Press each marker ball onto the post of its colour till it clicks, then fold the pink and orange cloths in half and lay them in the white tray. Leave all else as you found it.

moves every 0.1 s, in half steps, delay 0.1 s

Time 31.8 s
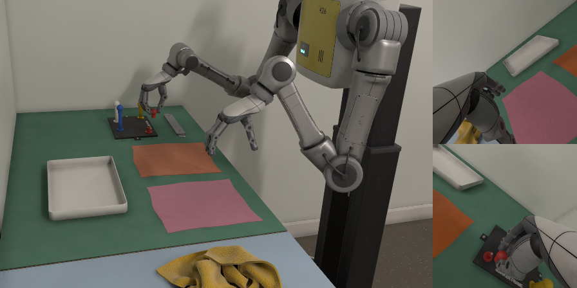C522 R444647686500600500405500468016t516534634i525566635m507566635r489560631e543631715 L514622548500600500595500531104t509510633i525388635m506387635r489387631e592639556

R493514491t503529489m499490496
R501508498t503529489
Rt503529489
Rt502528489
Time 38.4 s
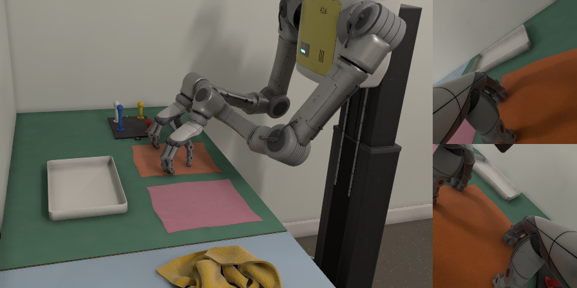C522 R462666656497600502414498449068t512508634i525592636m507593636r489594632e560637705 L475666609501600496574502567067t512490634i525407635m506407635r489407631e554626565

Rt501508500i500494500m500493500r500493500 Lt501492500i500507500m500507500r500507500
Rt502512501i500491500m500490500r500490500 Lt502489500i500510500m500510500r500510500
Rt502513501i500489500m500488500r500489500 Lt502488500i500512500m500512500r500511500
Rt500501500i500489500m499487500r500489500 Lt502488500i500512500m500512500r500511500
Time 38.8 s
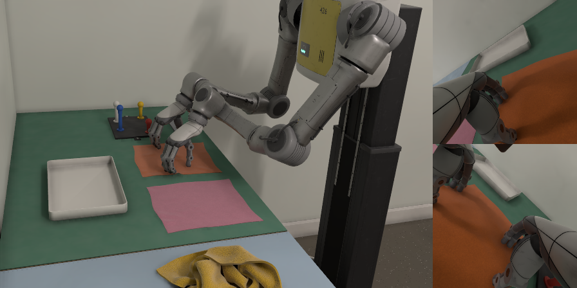C522 R463666656497600502414499449057t512510634i525584636m507584636r489584632e560637705 L475666609501600496574502567055t512487634i525413636m506417635r489417631e554626565

Rt500499500i500489500m500489500r500489500 Lt502489500i500512500m500511500r500507500
Rt501515498i499493498m500497498r500495500 Lt502489500i500512500m500505500r500505500
Rt503534494i498484496m500494497r500497500 Lt502489500i500500499m500503500r500504500
Rt505548488i498478493m499492496r500499500 Lt500493499i499507498m500503499r500505500
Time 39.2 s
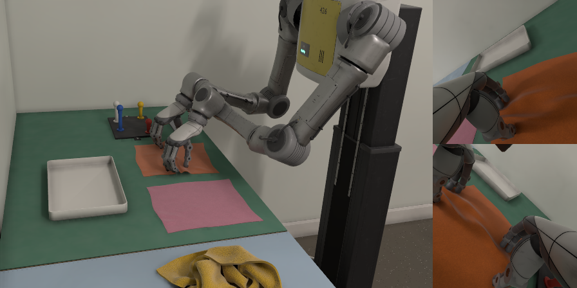C522 R462666656497600502414499449045t512512634i524572634m507574634r489575632e560637705 L475666609501600496574502568040t514479634i525419636m506426635r489425631e554626565

Rt505546487i499482494m499490497r500497500 Lt502478495i498517496m500509498r500506500
Rt502528490i499486496m500488498r500494500 Lt503466488i498524494m500513496r500505500
Rt499509497i499491498r500491500 Lt504461486i498522494m500512496r500504500
Rt498503500i499493500m500494501r500490500 Lt501478491i499513496m500510497r500505500
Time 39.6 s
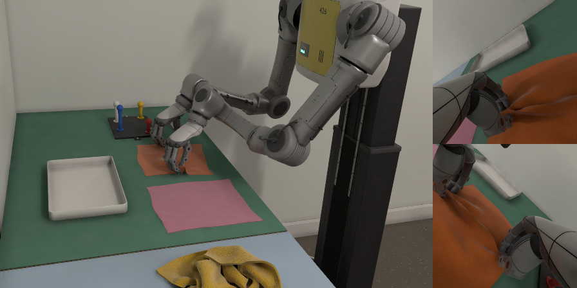C522 R462667656497600501414498449000t518546628i524560632m506561631r489569632e561637705 L475666609502600496574502567001t518454628i524438632m506436633r489431631e554626565

Rt498499502i500495500m500498502r500490499 Lt499493498i500506499m500506499r500506500
Rt498496503i500497501r500493499 L503500499t498500501i500503500m500505500r500506500
R503502499t498495503m500499502r500494500 Lt498504502i500502501m500504500r500505500
Rt498495502i500498501r500496500 Lt498506503i500500501m500504500r500504500
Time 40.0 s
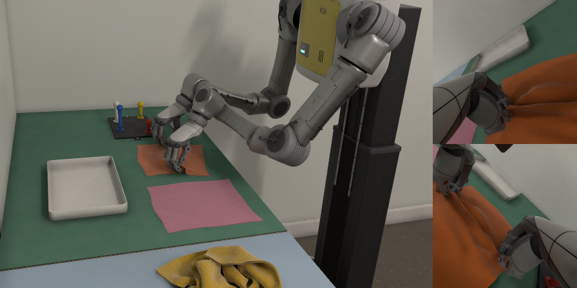C522 R462666656496600501414497449000t517542631i524558633m506559634r489559631e561637705 L475666609501600495574502567002t518456630i524439633m507438634r489438631e554626565

R504502500t499496502m500499501r500496500 L503500499t498505502r500503500
R504498500t499498501i501498500m500499500 L503496499t499503502r500503500
R504496500t499499501r500498500 L503494499t499501501i500500501
Rt499500500i500498500m500498500r500498500 L503494499m499501501
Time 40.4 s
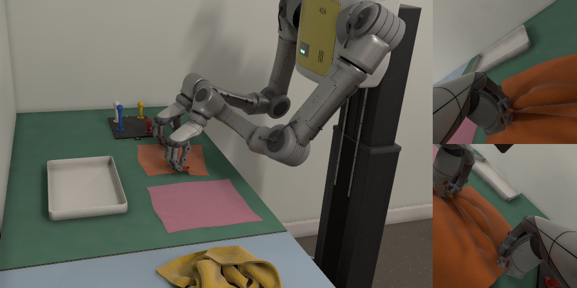C522 R462666656496600501414497449002t517540632i524556634m506558634r489555631e561637705 L475666609501600496574502567006t517461632i524438634m507441634r489442632e554626565

R503496499t499501500i500498500 Lt499499500m500502501r500502500
Rt499501500 Lt499498500i500502500
Rt499502500i500498500m500499500r500499500 Lt500498500m500503500r500502500
Rt500502500m500499500r500499500 Lt500498500i500502500r500502500
Rt500502500i499498500m500498500r500498500 Lt500498500i500502500r500502500
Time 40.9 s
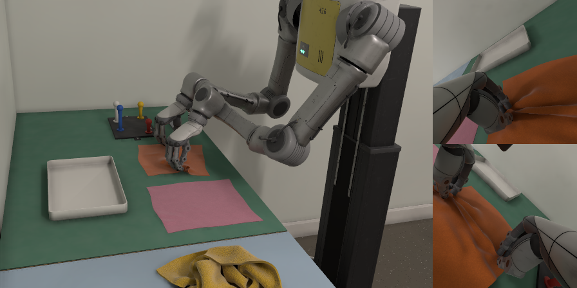C522 R462666656497600501414498449000t517540633i525555635m506556634r489553631e561637705 L475665609501600496574502568003t517461633i524440634m506443635r489445632e554626565

Ri499497500 Lt500497499m500503499r500502500
Rt500503499i500497499m500498500 Lt500497499i500502500
Rt500504499i500497499m500498500 Lt500496499m500503499r500502500
Rt500504499i500497499 Lt500497499i500502499
Rt500504499 Lt500497499i500502499m500503499
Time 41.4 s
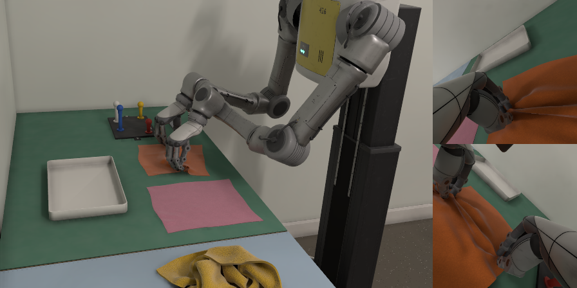C522 R462666656497600501414498449000t517540633i525554635m506554635r489551631e561637705 L475665609501600496574502567002t517460633i524441635m507443635r489447632e554626565

Rt500504499m500498499 Lt500496499
R503496497t500504499i499496499 L503496499t500496500
R503494497t500504499 L502494501
R503492497t500505499 L501492503t500496499m499504499
R502490496t500505499 L501490503t500496499i500503500r500501500
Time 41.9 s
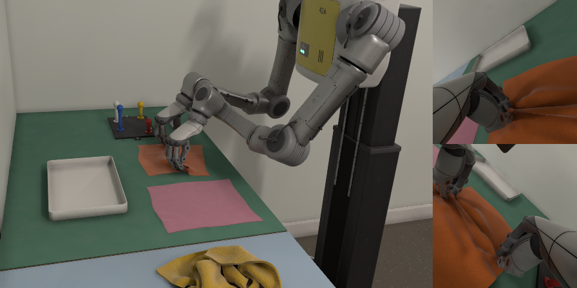C522 R462665655497600501414498449000t517540633i525553635m506553635r489551631e560637705 L475665609501600496574502568001t517460634i524442634m507443636r489447632e554626565

R502486494t500505499 L501486503
R503482493t500505499m500498500e493502491 L500482504m500504498
R504476495t500505499e490500492 L501476503t500494498i499503499m500505498e487492499
R503470497e488498497 L502470501t500494498e480486490
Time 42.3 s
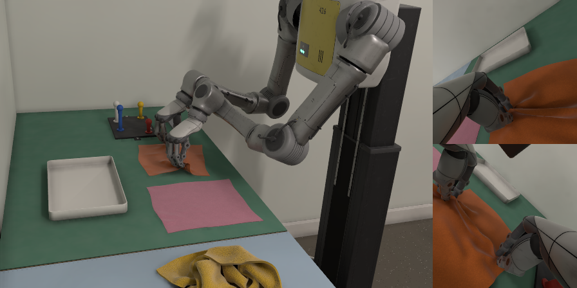C522 R463662654497600501414498449000t517540634i525554635m506553635r489551631e560638704 L475662610501600496574502567001t517461634i525443635m506444636r489448632e552625565

R503462499t500506498i499495498m500497499e483498499 L503462499t500494498e471480481
R503458499t500506498 L503460499t500494498e473482487
R503470499t500506498 L501470498t500494498
L503486499t500494498
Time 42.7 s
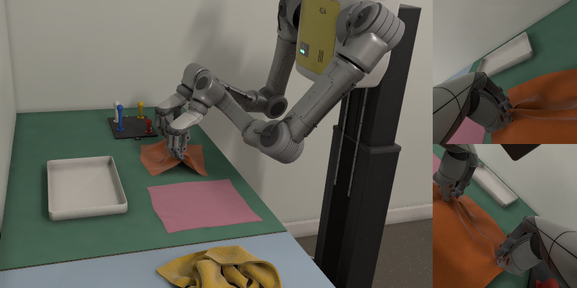C522 R463655654496600501414497449000t517540634i525553635m507553635r489551631e557637704 L475655610501600496574502567001t517461634i524443635m507445636r489448632e548622562

R503496499 Lt500494498
hold
hold
R501484498500502500500 L501484498500504500500
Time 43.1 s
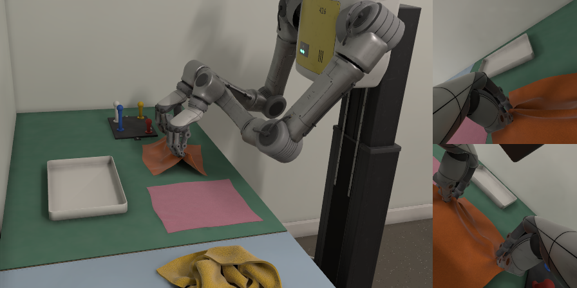C522 R463654654497600501414498449000t517540634i525553635m507553635r489551631e557637704 L475654610501600496574502567001t517461634i524443635m507445636r489448632e548622563

R500462500500506500500 L503462499500512500500
R501438498500510500500 L502438496502518501500
R502422496498510499500 L502424496502520501500e477480477
R492412488498510499500 L492414488499518502500e468472474
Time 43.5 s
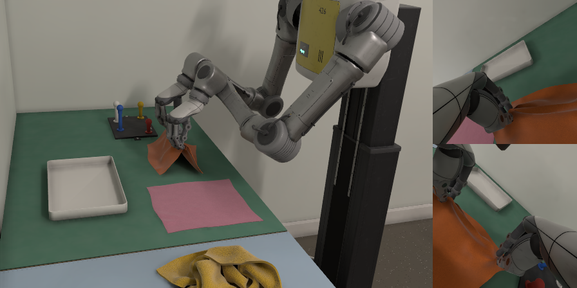C522 R462643654497600500411497454000t517540634i525553635m507553635r489551631e552637702 L475643610500600496581502559001t517461634i524443635m507445636r489448632e545620559

R476408475497510501500 L477408473498518504500e461464469
R454422455498510504500 L458424456498518506500e464462457
R435448438498510506500 L439450438498518506500e472464443
R426476428497510507500 L428476429499518508500e481468436
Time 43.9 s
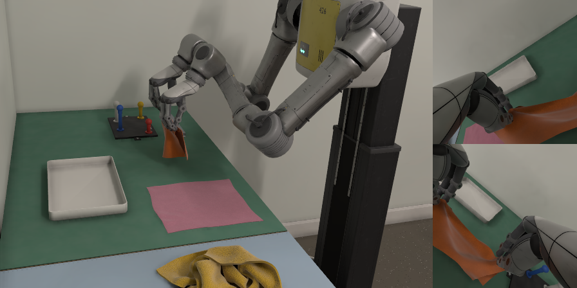C522 R453628646495600499408494461000t517540634i525553635m507552635r489551631e535634693 L466628602497600495588506548001t517461634i524443635m507445636r489448632e538613550

R423492425497510507500 L425492425499518508500e491470433
R423498425496508509500e442476463 L426500424498516510500e495470435
R423500425495508511500e441472475 L426502424498516510500
R422504427494508510500e447474465 L426504424500518511500
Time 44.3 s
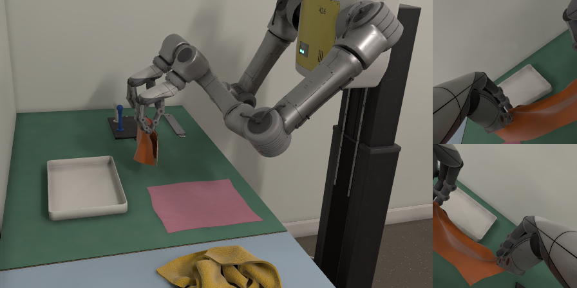C522 R436628631490599497406489467000t517540634i525553635m507552635r489551631e523629684 L449628586491599494592511537001t517461634i524443635m507445636r489448632e536606537

R420504426494510510500t500506498e449472455 L424502423499518513500
R421504424495506511500t500506498e441464469 L425504421499512513500
R421502424496502514500t500506498e442460472 L424504423499504513500
R420504426496500514500t500506498e448460459 L423504425499500513500
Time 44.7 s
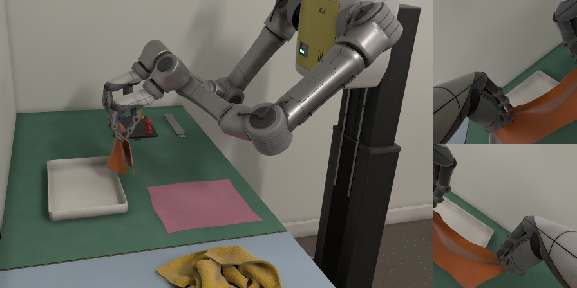C522 R419629615483598495406483472000t517540634i525553635m507552635r489551631e511622676 L432628571483598494594518528001t517461634i524443635m507445636r489448632e535600529

R421504424495498511500t500506498e444454462 L423504425497498512500
R421504424495498511500t500506498i499496499e441448465 L425504425497498512500
R422502427495498511500t500506498e446444458 L425504425497498512500t500494499
R427502431495498511500t500506498e449440457 L428502429497498512500t500494499
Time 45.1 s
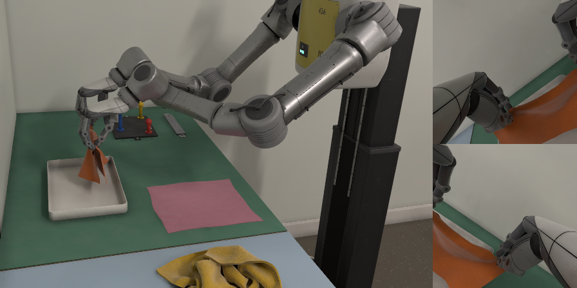C522 R402630599477597493407476471000t517540634i525553635m507552635r489551631e499612668 L416629555477597492592525529001t517461634i524443635m507445636r489448632e531595528

R433502437495498511500t500506498e456440454 L436502435498498510500
R442502448495498511500t500506498 L447502445498498510500t500494498i500503499
R454502455495498511500t500507498 L456502456498498510500t500494498
R466500466496498509500t500507498 L467502465498498510500t500494498
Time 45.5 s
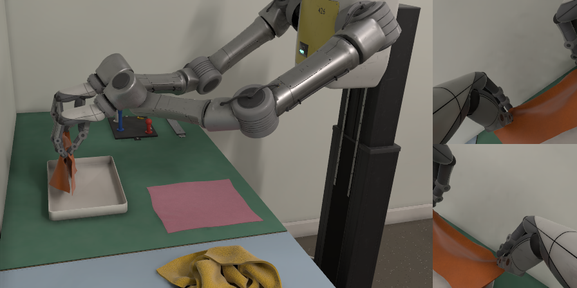C522 R388630587471595491409470471000t517540634i524552635m507552635r489551631e492601658 L403630543471595490591530530001t517461634i525443635m507445636r489448632e527590531

R475500477497498507500t500506498 L478500476499500508500t500494498
R486500486498498506500t500506498 L488500486500500506500t500494498
Rt500506498 Lt500494498
Lt500493498
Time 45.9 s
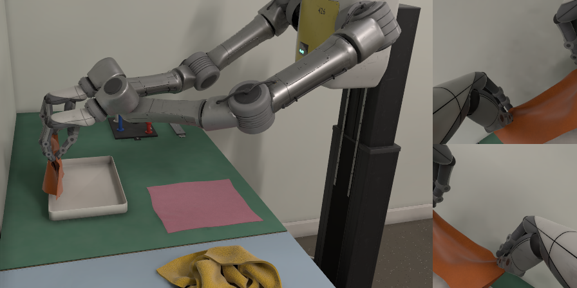C522 R384630583468594489411466470000t517540634i524552635m507552635r489551631e491598653 L399630539468594490589534530001t517461634i525443635m507445636r489448632e525589532

R503498503499500502500t500506499 Lt500493498
Lt500493498
Lt500493498
Rt500507498m500498499 Lt500493498
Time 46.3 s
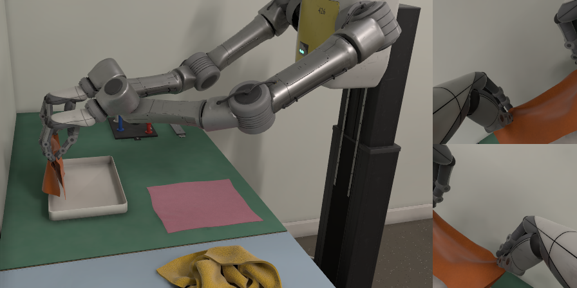C522 R384630584468594489411466470000t517540634i524552635m507552635r489551631e491598653 L399630539468594489589534530000t517461634i525443635m507445636r489448632e525589532

R504498502t501507498i499496498 Lt500493498
R505498504t501507498 L504498502t500494498
Rt500507498 Lt500494498
Rt500507498 Lt500493498
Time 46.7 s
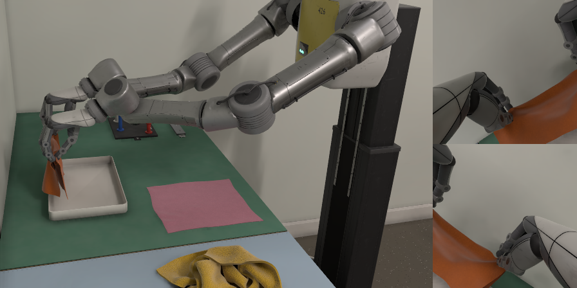C522 R384631584468594489411466470000t517541634i524550634m507552635r489551631e491598654 L399630539468594489589534530001t517461634i525443635m507445636r489448632e525589532

Rt500506498 Lt500493498
Rt500506498 Lt500493498
Rt500506498 Lt500493498
R504498502t500506498 Lt500493498
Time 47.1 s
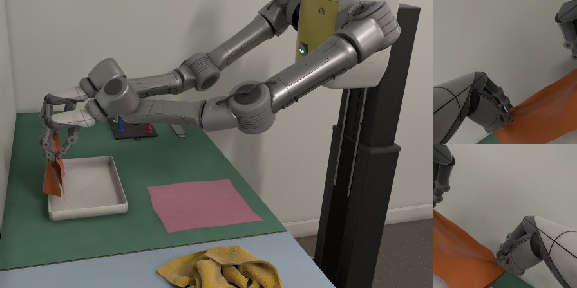C522 R384631584468594489411466470000t517540634i524550634m507552635r489551631e491598654 L399630539468594489589534530001t517461634i525443635m507445636r489448632e525589532

R504508502t500506498 L504506502t500493498
R502520501t500506498 L502522501t500493498
R506536502t500506498 L506538502t500493498
R511546505t500506498 L512546503t500493498
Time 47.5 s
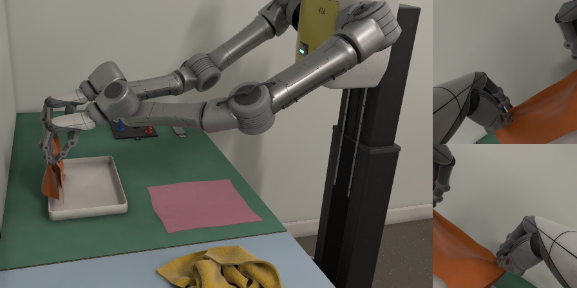C522 R384635584468594489411466470000t517540634i524550634m507552635r489551631e492599653 L399635539468594489589534530000t517461634i525443635m507445636r489448632e526591534

R524550510t500506498 L525550508t500493498
R539546516t500507498 L540546512t500493498
R551544519t500507498 L551542517t500493498
R554540520t500507498 L556540517t500493498e534536486
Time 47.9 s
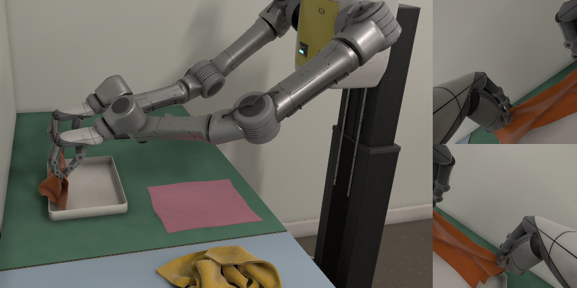C522 R391645586467594489411466470000t517541634i524550634m507553635r489551631e498607657 L406645542467594489589534530000t517461634i525443635m507445636r489448632e532598533

R554540520 L555542519t500493498e533534488
R552540520 L554542516t500493498e534534490
R552542520t500506498e529534529 L553542518t500493498e535536493
R553540518t500506498e521526539 L553540518500500500500t500493498e536532496
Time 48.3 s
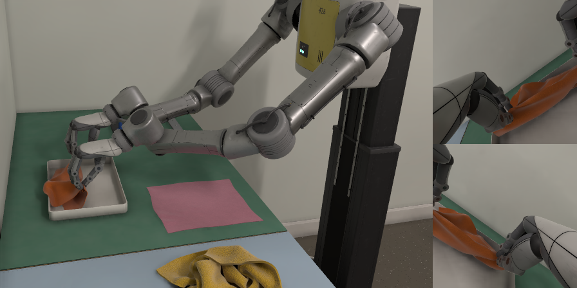C522 R402654590467594489411465470000t517541634i524551634m507553635r489551631e506616664 L417654545467594489589534530000t517461634i525443635m507445636r489448632e540606530

R549536518t500506498e517520537 L550536516t500493498
R541530515t500506498e518518525 L542530513t500493498
R530522510e513512516 L531522509t500493498
R523516507e505506513 L523516507t500493498
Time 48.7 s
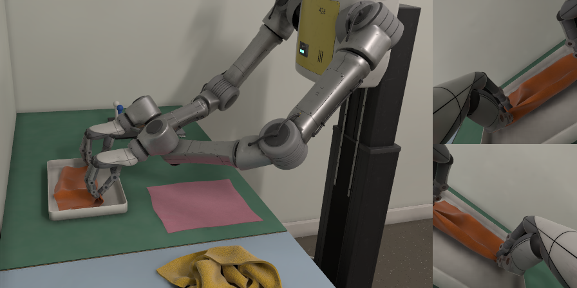C522 R410661593467594489411465470000t517541634i524550634m507553635r489551631e510621671 L426660548467594489589535530000t517461634i525443635m507445636r489448632e547612529

R513508505e499500508 L514508504t500493498
R507504503e497498501 Lt500493498
Lt500493498
Lt500493498
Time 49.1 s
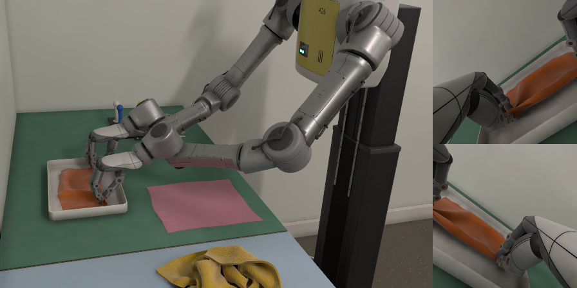C522 R412662594468594489411466470000t517541634i524550634m507553635r489551631e510621673 L427662548467594489589534530000t517461634i525443635m507445636r489448632e548613529

Lt500493498
Lt500493498
Lt500493498
R500496500 Lt500493498
Lt500493498
Lt500493498
Lt500493498
Lt500493498
Rt500505499i500499500m500498499r499502500 Lt500495499i500502500m500503499r500499500
R502496501t498494500i502512503m500511501r499514502 Lt499505501i501491502m500491501r499487502
R502494501t496478501i503530504m500525502r499533502 L502494501t496521501i500479501m500472501r499467502
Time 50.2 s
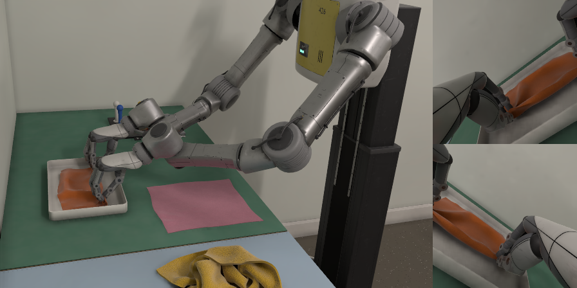C522 R412662594468594489411466470000t517541634i524551635m507553635r489552631e510621672 L427662548467594489589534530001t517461634i525443635m507445636r489448632e548612529

R502490501t495469500i503536501m499536500r500534501 L504488502t495530500i501467500m500467500r500465501
R502484501i500532499m499526499r501522499 L502482501i499474499m500477499r501477499
R502474501i498517497m500516498r501511498 L502476501i500483499m500485498r501490498
R504466502m500507499r500508499 L502468501r500493498
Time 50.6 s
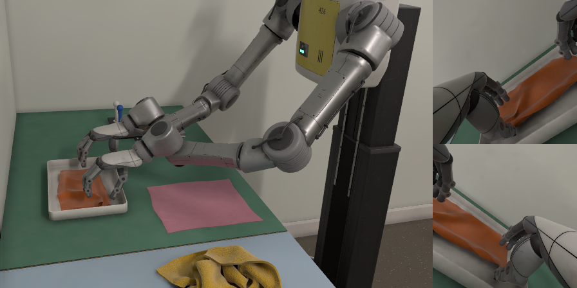C522 R412660594467594489411466470060t512512634i527589636m506587636r489587632e510621673 L427660548467594489589534530060t512488634i525411636m507413636r489413633e548612528

R506458502r500506499 L506458502i500498500
R511454505 L512454503
R522450509m500501500 L523450507
R534456508 L533456509
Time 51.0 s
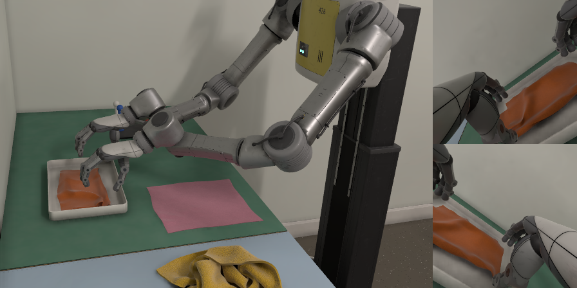C522 R413651594467594489411466470067t512509634i525593635m506592635r489593631e509621676 L428651549467594489589535530068t512491634i525407636m507407635r489407631e549611524

R543474501503498497500 L542474502502494496500e514500482
R551492491505494493500e506504507 L551492493502490494500
R565502484506492492500e510508506 L564502486503488493500
R579504481506492492500e520514504 L579504483504486491500
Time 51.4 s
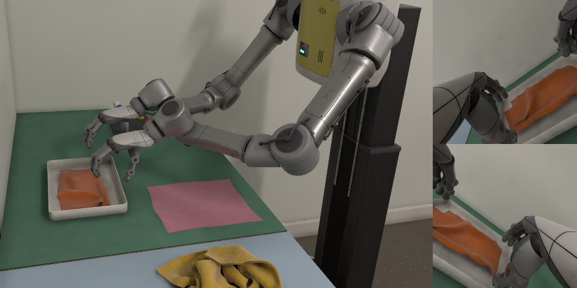C522 R423647594470595490411469467067t512509634i525593635m506593635r489593631e512623678 L438647548470595489588532534068t512491634i525408636m507407635r489407631e555612520

R592502477506492492500e527518498 L590504481505484489500
R596502477506492492500e528518494 L595504479503484488500
R600504474506490490500 L597504480503484488500
R600504474507490488500 L598504478505482487500
